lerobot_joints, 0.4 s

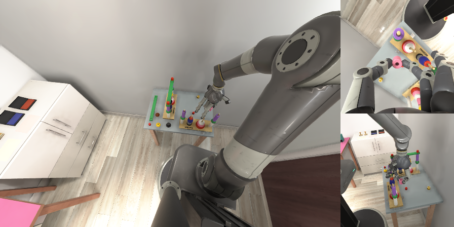R joints 6 21 16 121 -29 54 -132, 482 38 203, -8 -11 -99, -75 66 -1, 22, tips 0 -24 175, 30 95 176, 0 21 178, -30 98 176. Torso joints 770. Camera 2 176 871, 46 15 -88, 31 -95 0
{"j1.pos": 5.7, "j2.pos": 20.6, "j3.pos": 16.2, "j4.pos": 120.6, "j5.pos": -29.5, "j6.pos": 53.8, "j7.pos": -132.0, "grip.pos": 14, "thumb_x.pos": 0.0, "thumb_y.pos": -23.8, "thumb_z.pos": 175.4, "index_x.pos": 30.3, "index_y.pos": 95.4, "index_z.pos": 175.7, "middle_x.pos": 0.0, "middle_y.pos": 21.4, "middle_z.pos": 177.8, "ring_x.pos": -30.3, "ring_y.pos": 97.7, "ring_z.pos": 175.5, "t1.pos": 769.7}

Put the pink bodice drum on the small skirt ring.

{"j1.pos": 4.7, "j2.pos": 14.6, "j3.pos": 19.3, "j4.pos": 130.2, "j5.pos": -28.1, "j6.pos": 49.9, "j7.pos": -133.6, "grip.pos": 5, "thumb_x.pos": 0.0, "thumb_y.pos": -15.0, "thumb_z.pos": 172.3, "index_x.pos": 30.3, "index_y.pos": 94.1, "index_z.pos": 176.5, "middle_x.pos": 0.0, "middle_y.pos": 6.6, "middle_z.pos": 172.7, "ring_x.pos": -30.3, "ring_y.pos": 97.0, "ring_z.pos": 175.9, "t1.pos": 769.7}
